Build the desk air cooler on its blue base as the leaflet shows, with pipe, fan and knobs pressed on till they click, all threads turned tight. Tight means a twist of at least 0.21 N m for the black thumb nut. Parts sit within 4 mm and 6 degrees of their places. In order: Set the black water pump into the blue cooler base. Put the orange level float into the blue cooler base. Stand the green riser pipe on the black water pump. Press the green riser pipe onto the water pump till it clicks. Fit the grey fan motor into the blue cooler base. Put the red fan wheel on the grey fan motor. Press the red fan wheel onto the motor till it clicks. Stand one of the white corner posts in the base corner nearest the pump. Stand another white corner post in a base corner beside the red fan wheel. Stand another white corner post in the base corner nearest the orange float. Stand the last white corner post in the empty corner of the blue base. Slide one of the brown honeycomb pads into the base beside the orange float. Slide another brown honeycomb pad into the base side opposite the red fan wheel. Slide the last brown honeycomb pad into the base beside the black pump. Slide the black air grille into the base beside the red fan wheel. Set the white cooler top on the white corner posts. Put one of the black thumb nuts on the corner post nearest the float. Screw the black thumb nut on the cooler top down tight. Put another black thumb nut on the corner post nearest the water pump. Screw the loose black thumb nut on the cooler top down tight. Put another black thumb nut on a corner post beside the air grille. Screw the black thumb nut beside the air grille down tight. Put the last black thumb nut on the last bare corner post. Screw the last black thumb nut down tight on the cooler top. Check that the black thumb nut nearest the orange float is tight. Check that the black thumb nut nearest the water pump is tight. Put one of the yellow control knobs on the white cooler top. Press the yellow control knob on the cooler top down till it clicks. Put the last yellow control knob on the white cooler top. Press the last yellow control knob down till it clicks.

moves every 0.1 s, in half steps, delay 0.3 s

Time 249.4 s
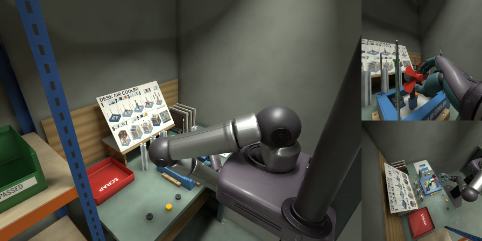C527 R524648441432536564523427565038t515520624i524573625m507573626r490540566l478539560e489597381

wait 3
R503500499
hold
hold
Rt500499500i500501500m500499499
Rt499492502i498509502m499491495
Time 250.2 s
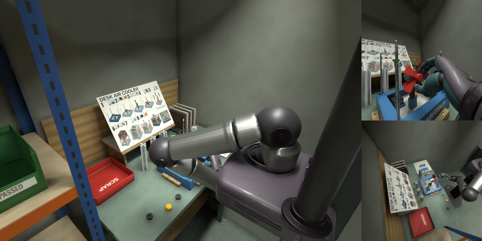C527 R525648441432536564523427565038t515520624i524573625m507573626r490540566l478539560e489597381

Rt499481502i495521502m498475477
Rt500473499i495527498m499475462
Rt501476497i494521496m502483460
Ri496510496m501494476
Ri497506498m500499489
Rm500500495
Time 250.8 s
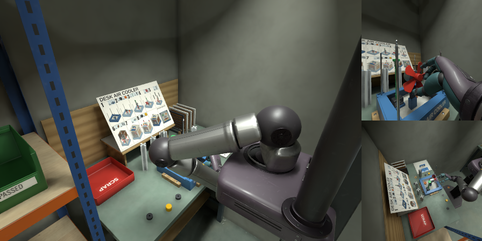C527 R525648441432536564523427565055t514502626i520595627m505549602r490540566l478539560e489597381

hold
hold
R501466505t500511502i500488502e489486472
R498430515e479472438
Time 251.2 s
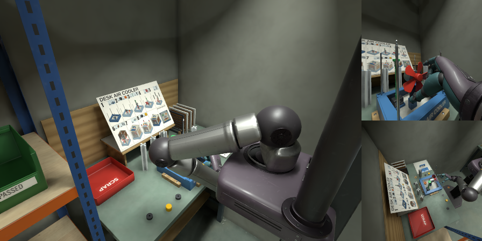C527 R525648441432536564523427565072t515488623i515606624m506544576r490540566l478539560e489597381

R483392539497500498500t500514501i500485501e467440426
R467374566492502493500t500510500i500489500e463406442
R444378597485504486500t500509499i500489499e461372464
R422392617476506478500t500509500i500489500e465342476
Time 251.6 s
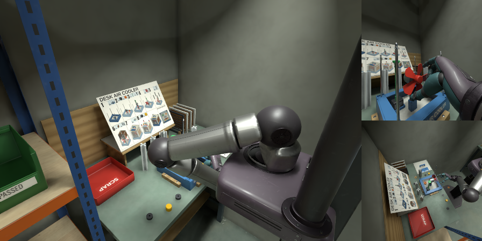C527 R524645442432536564523427565058t515496625i515596626m506543575r490540566l478539560e488596378

R395410619464508467500t500510500i500495500
R372422610453510455500t500509500i500495500
R360438588443512447500t500501500i500496500m500500499e518240450
R353452568435512442500i500499500e546240455
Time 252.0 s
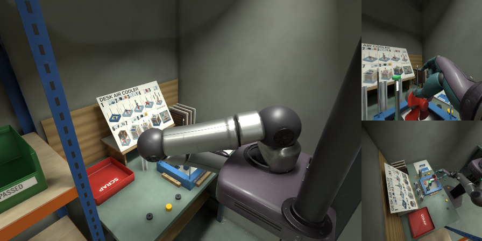C527 R517628454435543562520431569039t515508625i515581625m506543575r490540566l478539560e482580371

R354472552430510439500t500502500i500497500
R352488543428510438500t500512498i500489498m500500498r500501498l501500498
R356510541428510438500t500503500i500497500m500500501r500501500l501500500
R357534542428510438500i500503500r500500501
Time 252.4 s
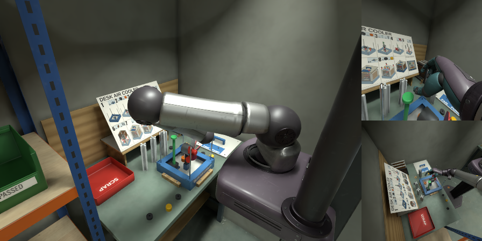C527 R497620469451572549510449585031t515514625i515576625m506543574r490540566l478539560e482545365

R378552536438508448500l500500501
R413566527455506463500t500499500
R451560515470504480500
R479544504
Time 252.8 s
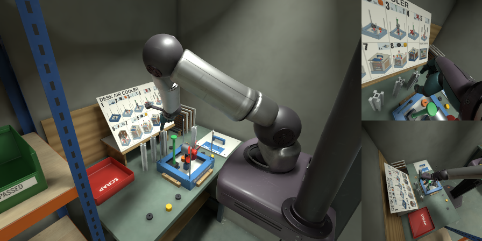C527 R475623474479596517504483598024t515519624i516573625m506543574r490541566l479539559e493518374

hold
hold
hold
R503502499
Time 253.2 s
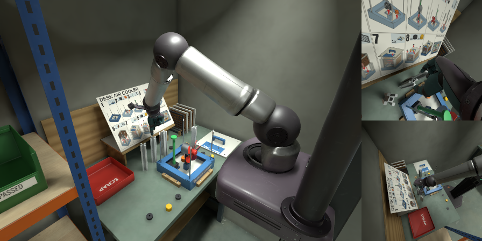C527 R464632476496600498505503600027t515518625i516576625m506543575r490540566l479539560e496520391

hold
R503512499500496500500
R501534498500488500500
R500552496500486500500
